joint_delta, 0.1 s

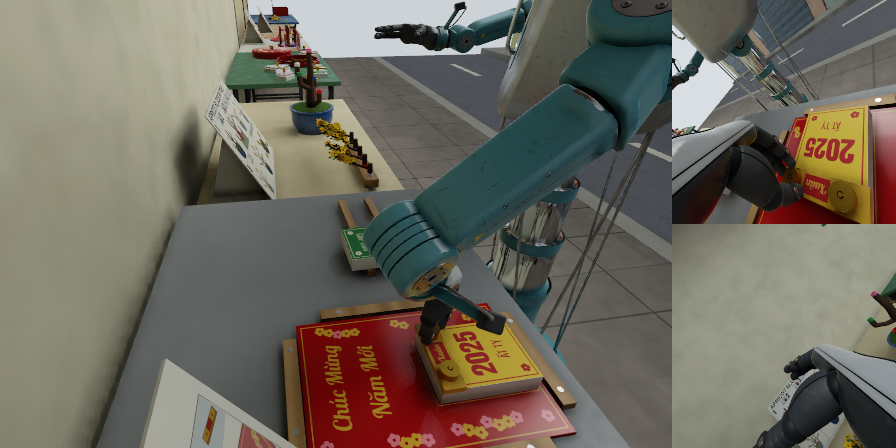R joints 34 52 -65 102 -133 -17 -84, 464 -95 340, 7 100 3, 100 -7 1, 96, tips 15 -12 123, 21 106 124, 4 106 125. L joints -35 53 18 54 103 -83 -145, 67 568 57, 0 0 -100, -6 100 0, 20, tips 16 -29 125, 24 -64 125, 7 -64 125. Torso joints 474. Base. Camera -23 948 459, 46 -71 -54, -84 -55 0

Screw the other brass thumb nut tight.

R499501500501500500500500 L453461573519540546605504t500501500i500497500m500497500 B500500500
